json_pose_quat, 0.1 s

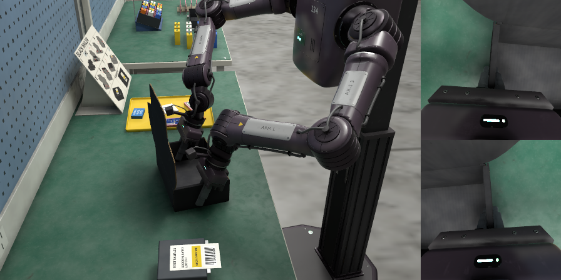R 510 -97 28, 41 3 -91, 7 -100 0, 9. L 491 147 26, 40 3 -92, 7 -100 0, 9. Base. Camera 674 1089 806, -19 -83 -52, -97 23 -1
{"right": {"position": [0.510, -0.097, 0.028], "rotation": [0.008, -0.977, -0.036, -0.212], "gripper": 0.009}, "left": {"position": [0.491, 0.147, 0.026], "rotation": [0.009, -0.978, -0.036, -0.205], "gripper": 0.009}, "base": [0.000, 0.000, 0.000]}

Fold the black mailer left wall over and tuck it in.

{"right": {"position": [0.537, -0.099, 0.026], "rotation": [0.010, -0.975, -0.049, -0.215], "gripper": 0.000}, "left": {"position": [0.512, 0.146, 0.026], "rotation": [0.011, -0.976, -0.053, -0.213], "gripper": 0.000}}
